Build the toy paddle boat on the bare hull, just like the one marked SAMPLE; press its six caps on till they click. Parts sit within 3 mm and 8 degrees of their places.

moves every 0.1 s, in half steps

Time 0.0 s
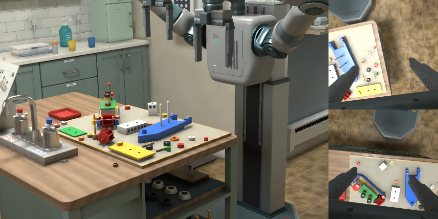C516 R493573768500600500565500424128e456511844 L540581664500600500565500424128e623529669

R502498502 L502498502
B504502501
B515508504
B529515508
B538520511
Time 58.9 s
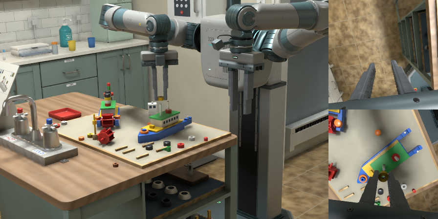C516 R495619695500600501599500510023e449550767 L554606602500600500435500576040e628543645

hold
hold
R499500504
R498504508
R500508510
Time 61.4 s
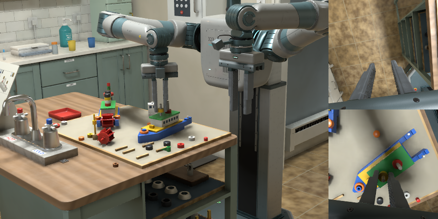C516 R494631698500600500599500510023e446557768 L554606602500600500435500576040e628543645

R499514504
R499512504
R499512504
R499512504
R499510504
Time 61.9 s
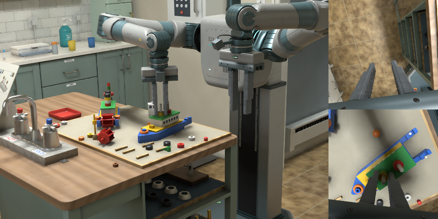C516 R494634698500600500599500510023e445559767 L554605602500600500435500576040e628543645

hold
hold
hold
R499500504500500500512
hold
hold
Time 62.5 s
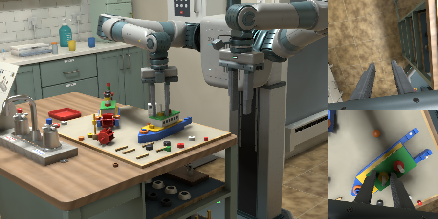C516 R494635698500600500599500510035e445559767 L554606602500600500435500576040e628543645

R502498502
R502488502
R502462502
R502428502e509456504
R500390502
R509374496
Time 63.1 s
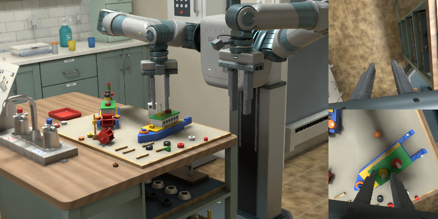C516 R494625698500600500599500510035e446553768 L554606602500600500435500576040e628543645

R531386480
R555430463
R573500447
R581560442e560530425
R576602445
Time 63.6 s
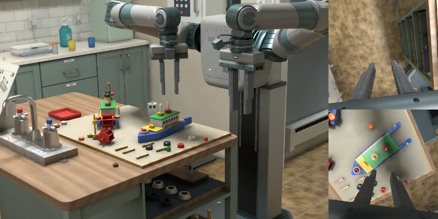C516 R505615690500600501599500510035e456548759 L554606602500600500435500576040e628543645

R571616450
R568622454
R563616457
R553598465e545562453
R538570476
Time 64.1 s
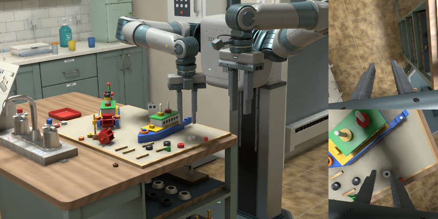C516 R519639679500600501599500510035e467562746 L554606602500600500435500576040e628543645

R521538488
hold
hold
hold
hold
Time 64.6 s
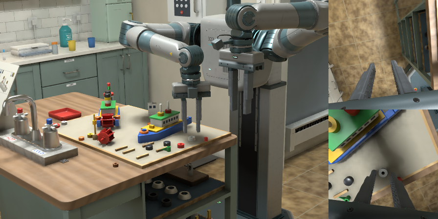C516 R522644677500600500599500510035e470565744 L554605603500600500435500576040e628543645

R500514502
R500530502
R500540502
R500538502
R500526502
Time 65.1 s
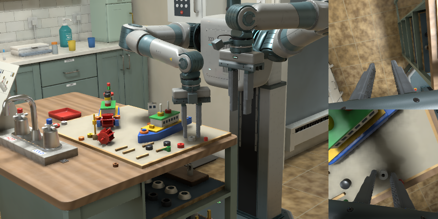C516 R522649677500600500599500510035e469568743 L554606602500600500435500576040e628543645

hold
hold
hold
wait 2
R499498504498500500465
hold
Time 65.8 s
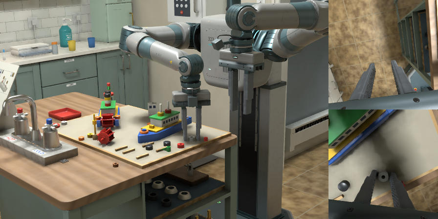C516 R522652677500600500599500510034e469570743 L554605602500600500435500576040e628543645

hold
hold
R499484504
R496460509
R482434525e482458518
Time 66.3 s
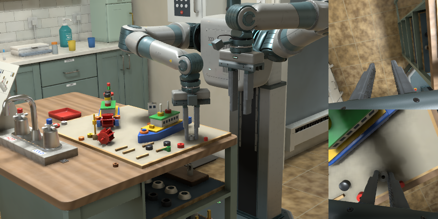C516 R521650677500600500599500510022e469568744 L554606602500600500435500576040e628543645

R464414549e461440538
R449404571
R443400581
R437402586
R437404586
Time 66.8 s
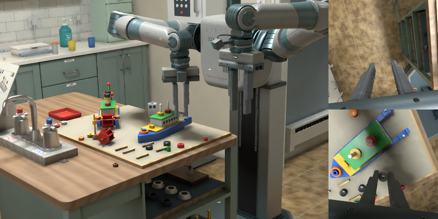C516 R512631690500600498599500510022e457555756 L554605603500600500435500576040e628543645

R441418581
R449440573
R463466555
R478486532
hold
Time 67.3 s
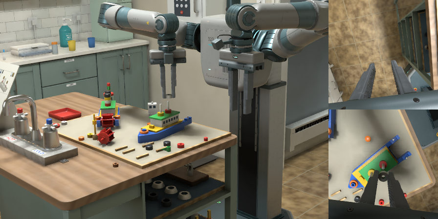C516 R502619704500600499599500510022e447549769 L554605603500600500435500576040e628543645

hold
hold
hold
R501500506
R500502508e500500500
